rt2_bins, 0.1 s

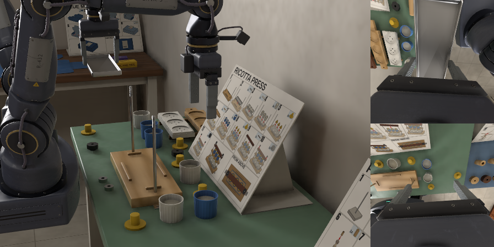R 428 -330 283, 0 0 -100, 0 -100 0, 110. L 289 228 274, 1 1 -100, -100 1 -1, 83. Base. Camera 61 -1455 645, 26 91 -32, 96 -28 0

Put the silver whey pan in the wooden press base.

0 128 128 128 128 128 128 0 121 112 124 128 128 128 88 128 128 128
